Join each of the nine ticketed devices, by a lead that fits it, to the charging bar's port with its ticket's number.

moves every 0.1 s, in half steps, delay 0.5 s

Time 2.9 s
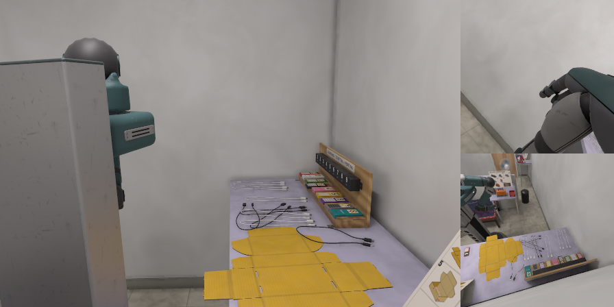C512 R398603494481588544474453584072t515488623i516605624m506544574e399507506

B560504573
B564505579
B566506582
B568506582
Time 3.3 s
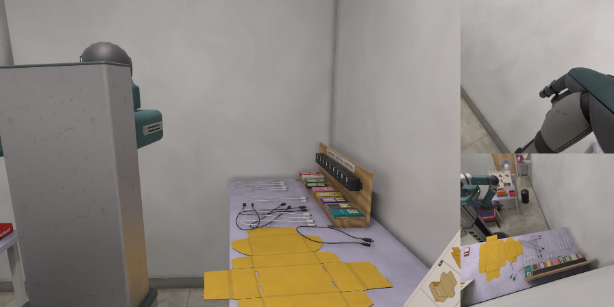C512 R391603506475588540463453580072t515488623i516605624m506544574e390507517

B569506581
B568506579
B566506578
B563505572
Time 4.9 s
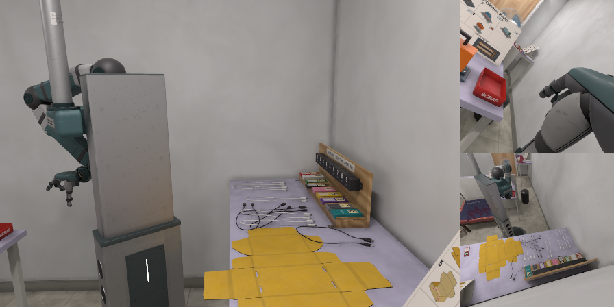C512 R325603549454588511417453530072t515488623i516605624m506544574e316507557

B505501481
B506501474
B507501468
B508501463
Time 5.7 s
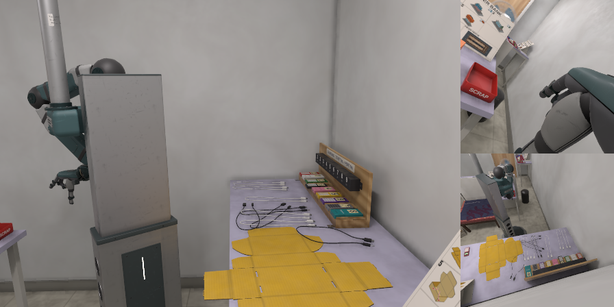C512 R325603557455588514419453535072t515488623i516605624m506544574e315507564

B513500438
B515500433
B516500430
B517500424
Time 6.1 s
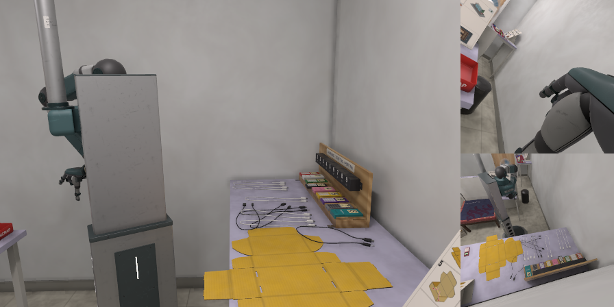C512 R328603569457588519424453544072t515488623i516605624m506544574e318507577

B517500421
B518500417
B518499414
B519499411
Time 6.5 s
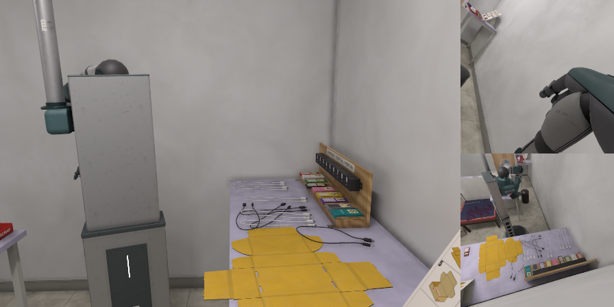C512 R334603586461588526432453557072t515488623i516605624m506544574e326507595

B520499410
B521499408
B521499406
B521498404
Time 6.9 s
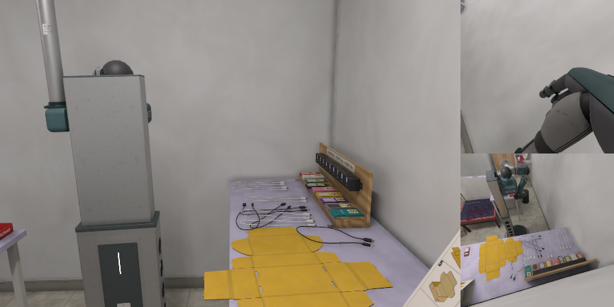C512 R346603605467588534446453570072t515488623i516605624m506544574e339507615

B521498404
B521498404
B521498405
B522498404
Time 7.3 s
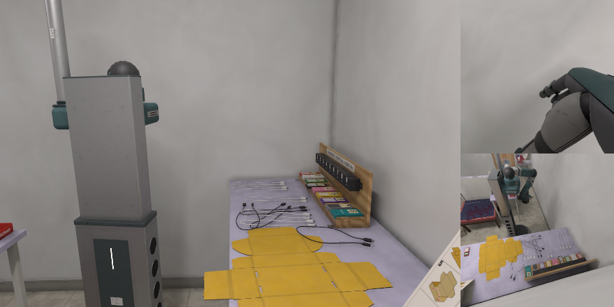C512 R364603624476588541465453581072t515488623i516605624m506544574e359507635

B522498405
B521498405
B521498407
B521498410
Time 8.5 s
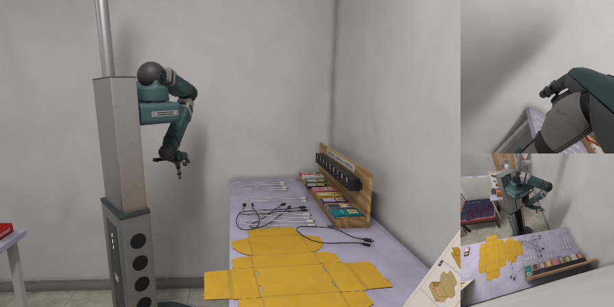C512 R441603646512588546532453582072t515488623i516605624m506544574e445507657

B515498438
B514498443
B512498448
B511499452
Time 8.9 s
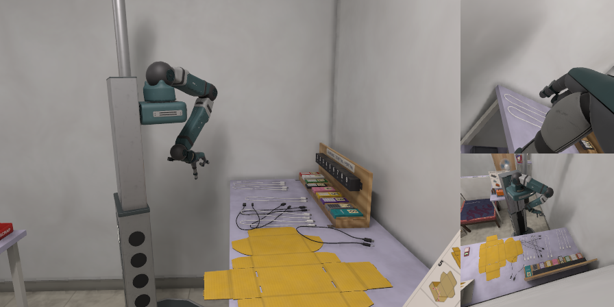C512 R464603641522588542549453573072t515488623i516605624m506544574e471507650

B510499457
B510499461
R500500500 B509499465
B507499471
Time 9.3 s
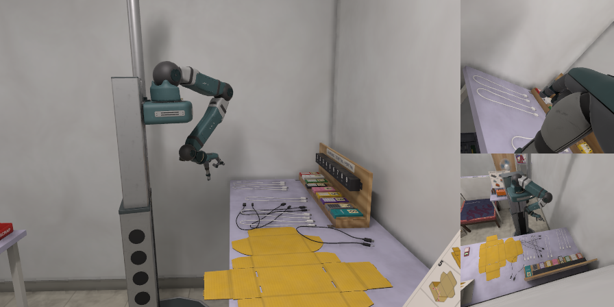C512 R482603633529588537562453563072t515488623i516605624m506544574e491507641

B506499476
B504499480
B503499485
R500500500 B502499490
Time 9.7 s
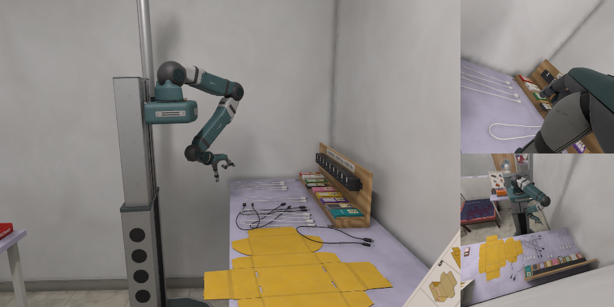C512 R493603625534588533570453554072t515488623i516605624m506544574e504507631

hold
hold
hold
B500500500 E502503
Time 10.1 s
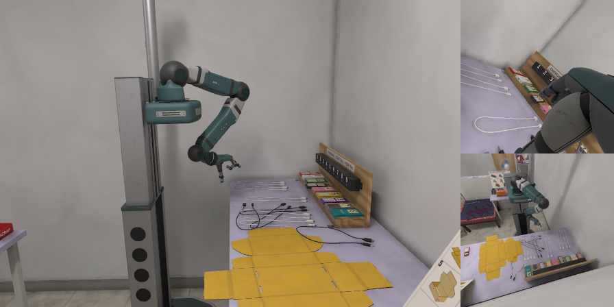C512 R498603621536588531573453549072t515488623i516605624m506544574e510507625

E511518
E522536
E527545
E521534
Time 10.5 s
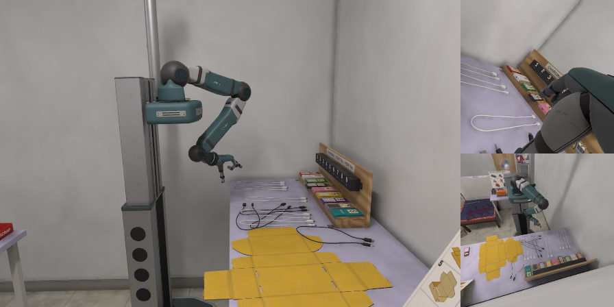C512 R499603620536588530574453549072t515488623i516605624m506544574e512507624

hold
hold
hold
hold
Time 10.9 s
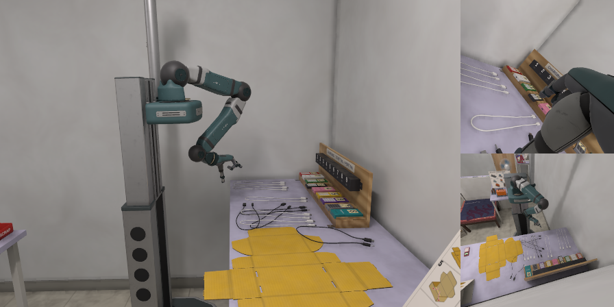C512 R499603620536588530574453549072t515488623i516605624m506544574e512507624

hold
hold
R518496514t500505501i499495501
R539492529499498498500t500512501i499489501
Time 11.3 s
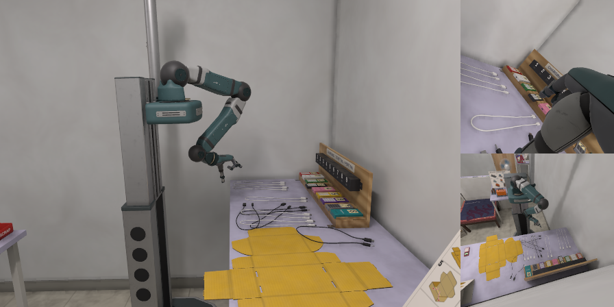C512 R499603620536588530574453549072t515488623i516605624m506544574e512507624

R559486544497498497500t500513501i500487501
R575482557t500512498i500487494
R583480563498498499500t500511493i500487488
R582478561497498497500t500513485i501488483
R584470559497498495500t500510485i501490488
R584462552495498495500t501510489i501490494
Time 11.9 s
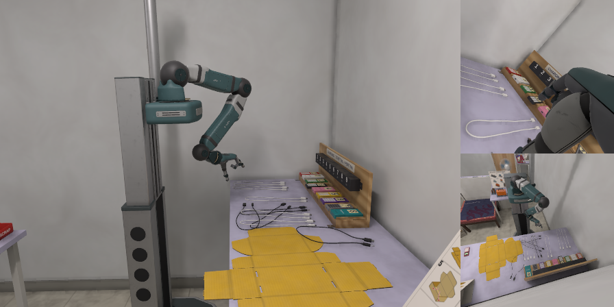C512 R505602624537588530573453549059t515496624i515597625m506544574e512503625

R582450544494498493500t501510495i501494499
R579438533493498489500t501507497i501495498m500500499
R572426520491498488500t500503499i500496500m501500500
R565418510489500489500t500501500m500500501
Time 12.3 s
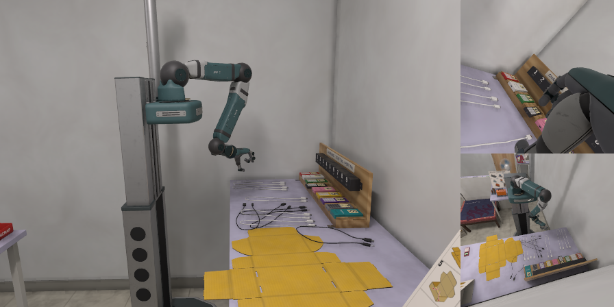C512 R523598637538588529571452551034t516513614i516579611m506544574e513486626

R558410499488500487500m500500501
R551408491486500487500t500502500i500499500
R548408487486500487500t501509497i502491496m500500498
R548406487486500487500t500501500i500499500m500500499
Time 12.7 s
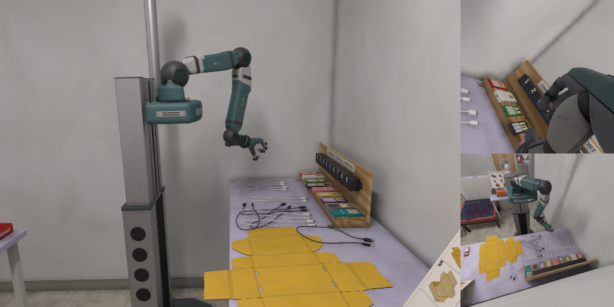C512 R541586646543587525567451555020t517523606i517571607m506544574e512469623

R550406487486500485500t500500501i499502501
R550408485486500485500t500497501i499505502m500500501
R549408483486500487500
R551406482486502487500
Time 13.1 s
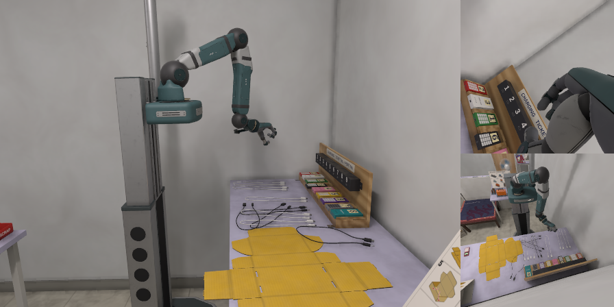C512 R553567645551584517563450560017t517524606i517568608m506544575e509450616

R551408480486502487500
R551410480486502487500
R556416485487502489500
R560424490487502491500
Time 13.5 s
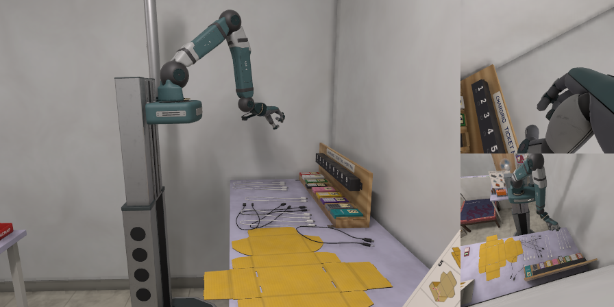C512 R564547642560580508557451565015t517526606i517568608m506544574e501433607

R552440494490500492500
R538460496492500494500
R520480499
hold
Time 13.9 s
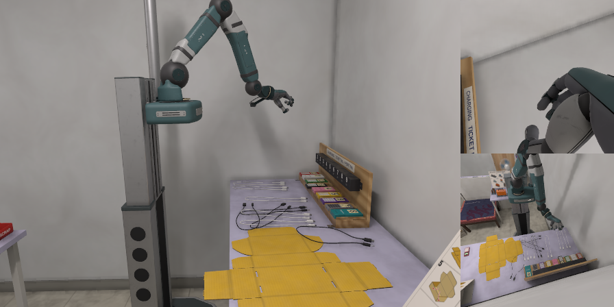C512 R575527638567575500553452570016t517525606i517568608m506544574e492422599

hold
hold
R499502498
R499508498e500508500
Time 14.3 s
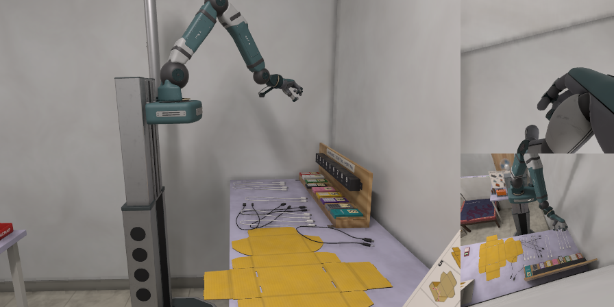C512 R585515637570571494551455573016t517525606i517568608m506544574e488418595

R500514500e500516500
R500522500e500522500
R500528500e500528500
R500536500e500536500
R500542500e500542500
R500546500e502546501
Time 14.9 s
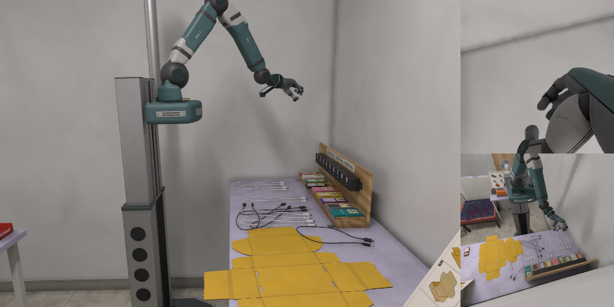C512 R585516637570571494552455573016t517525606i517568608m506544574e488418595

R500552500e507548502
R500550500e507546502
R500544500e502542501
R500538500e500540500
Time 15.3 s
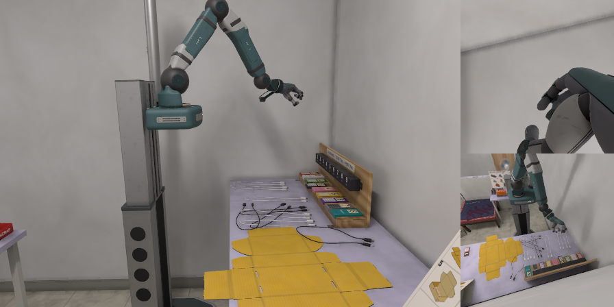C512 R585522637570571494552455573016t517525606i517568608m506544574e488424595

R499536498e498538499
R499538498e498540499
R500542500e500542500
R500540500e500542500
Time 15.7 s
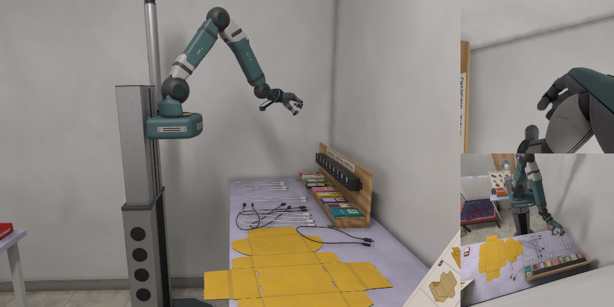C512 R585533637570571494551455573016t517525606i517568608m506544574e489434595

R500540500e500542500
R500540500e500542500
R500540500e500540500
R500538500e500540500
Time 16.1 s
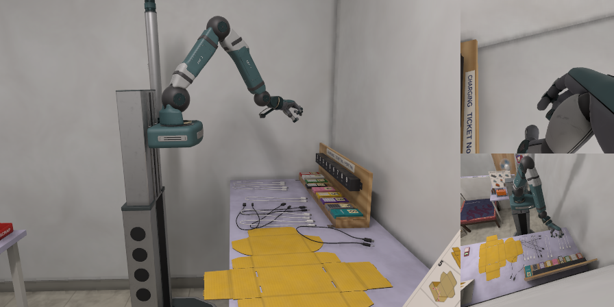C512 R585542637570571494551455573016t517525606i517568608m506544574e489443595

R499542498e502542499
R499542498e500542500
R500540500e500542500
R500538500e498540499
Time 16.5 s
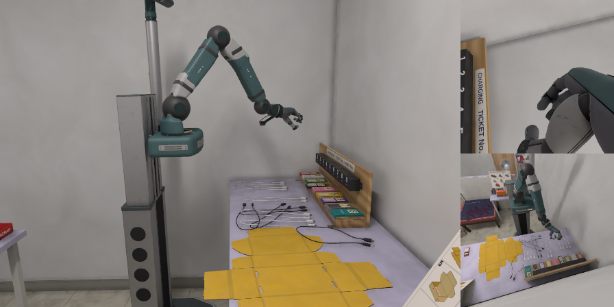C512 R585551637570571494551455573016t517525606i517568608m506544574e489452595

R500540500e500542500
R500542500e500542500
R502542499e500542500
R500544500e500542500
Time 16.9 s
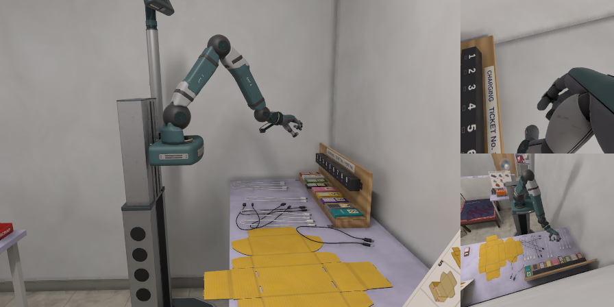C512 R585560637570571494551455573016t517525606i517568608m506544574e489461595

R500544500e500542500
R500542500e500542500
R500540500e500542500
R499540498e500540500
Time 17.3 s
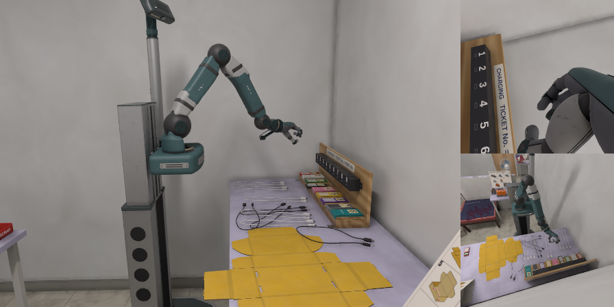C512 R585568637570571494551455573016t517525606i517568608m506544574e489470595

R499538498e500540500
R500540500e500540500
R500540500e500540500
R500538500e500540500
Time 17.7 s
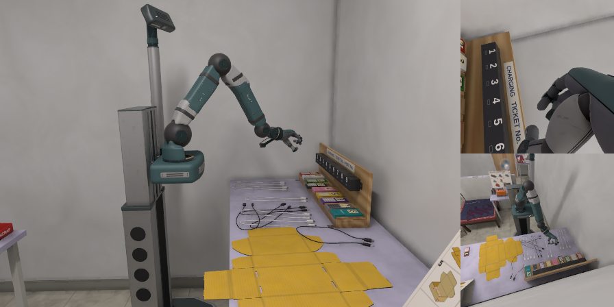C512 R585578637570571494551455573016t517525606i517568608m506544574e489479595

R500538500e498538499
R500540500e500540500
R500538500e500540500
R500534500e495536497
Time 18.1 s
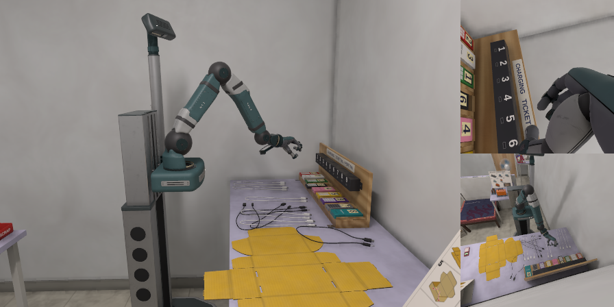C512 R585586637570571494551455573016t517525606i517568608m506544574e489488595

R499526498e493532496
R499518498e495522497
R500512500e498512499
hold
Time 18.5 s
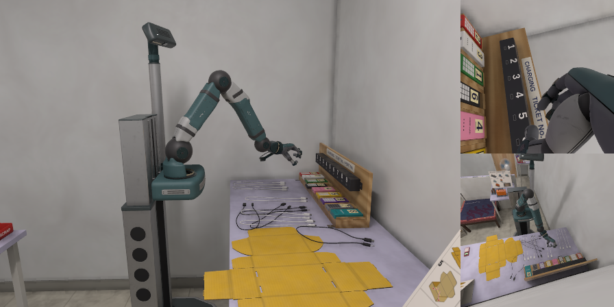C512 R585595637570571494551455573016t517525606i517568608m506544574e489497595

hold
hold
hold
B501500500
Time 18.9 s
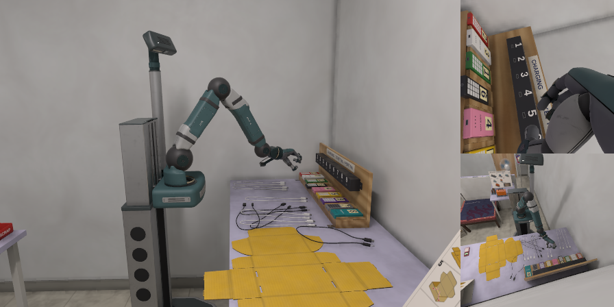C512 R585601637570571494551455573016t517525606i517568608m506544574e488503594

B505500500
B509500500
B508500500
hold
hold
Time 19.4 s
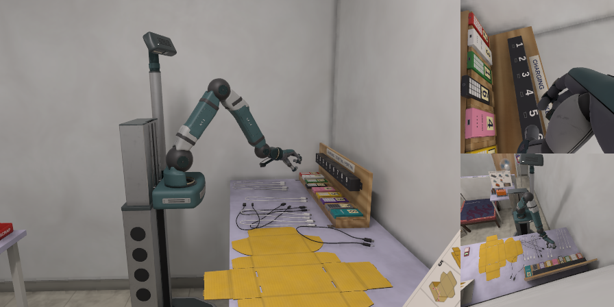C512 R585601637570571494551455573016t517525606i517568608m506544574e488504594

hold
hold
hold
hold
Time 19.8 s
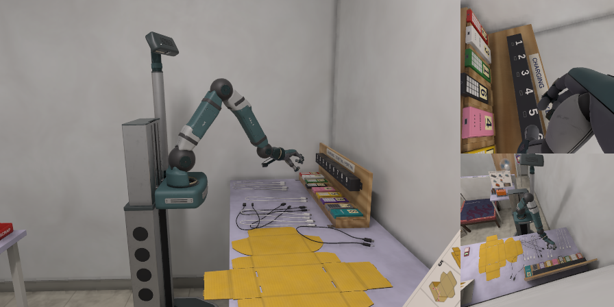C512 R588602637570571494552455573016t517525606i517568608m506544574e491504594

R503508518496496499500i500499500
R506518538489490499500t501504499i501495498m500500499
R508528562485484498500t500503500i500497500m500500501
R507534581481480497500t501505499i501495498m500500499
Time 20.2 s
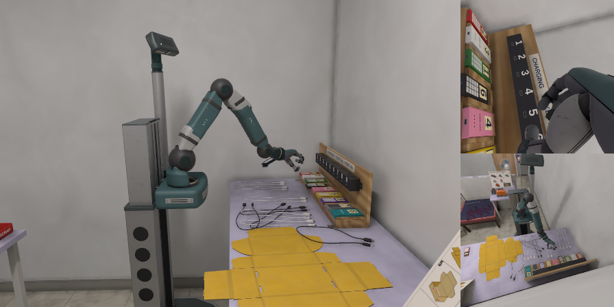C512 R588602637570571494552455573016t517525606i517568608m506544574e491504594

R506540594479478497500t500500501i500501501m500500501
R503540596479478497500t500502499i500496499m500500499
R497540598478476495500t500499501i500502501m500500501
R493538599480476493500
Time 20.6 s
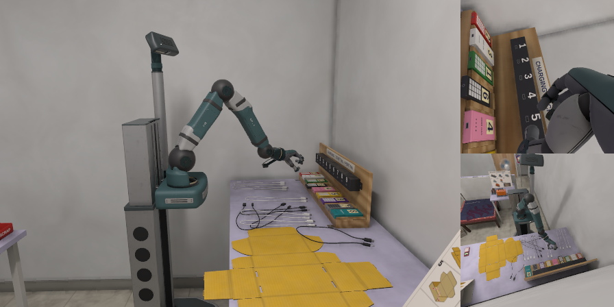C512 R589603641571570494549458576015t517526606i517567607m506544574e492506596

R491540600480476495500i500502501
R489540598480476495500t500499500
R484538597481476492500
R481536598481476492500
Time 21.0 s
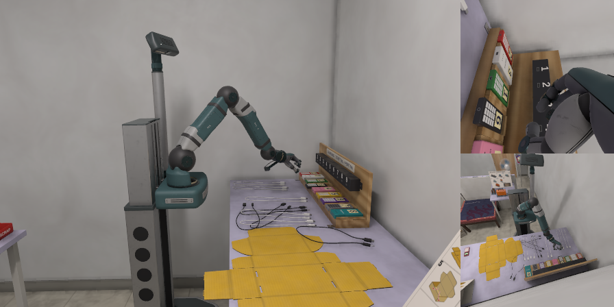C512 R591611659573568494535470588010t518529606i518564607m506543574e497513606

R478536595481478492500
R477534587484480494500
R481526567488484495500
R486516547493488496500
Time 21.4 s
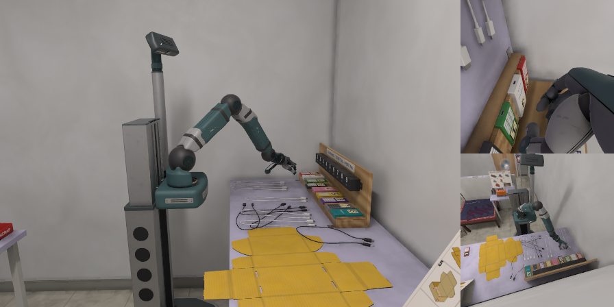C512 R590620680577564497518484597011t518529606i518566608m506543575e500522616

R490508525
hold
hold
hold
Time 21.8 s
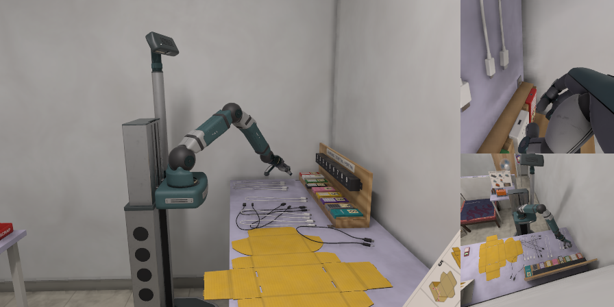C512 R586628699580560501501497600011t518528606i518565608m506543575e501532626

R484512502500498500500
R468528504500496500500
R454544506500494500500
R448554506500494500500
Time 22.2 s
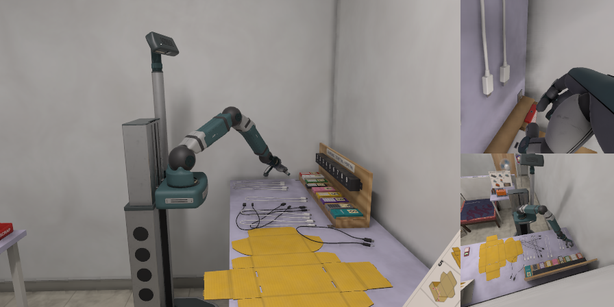C512 R585630706581559504496500600011t518528606i518565608m506543575e501536629

R461554502500496500500
R480548501500498500500
R498538501
R512524499
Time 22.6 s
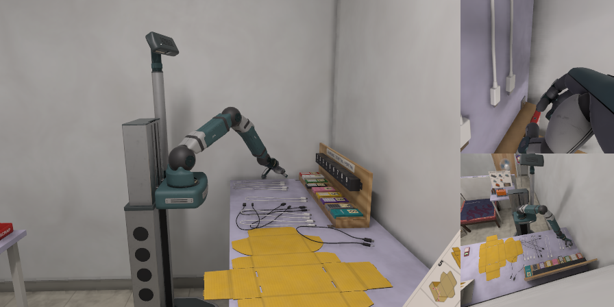C512 R580634707581559505494500600011t518528606i518565608m506543575e500536630

R518512497500502500500
R518504497500502500500
R512502497500502500500
hold
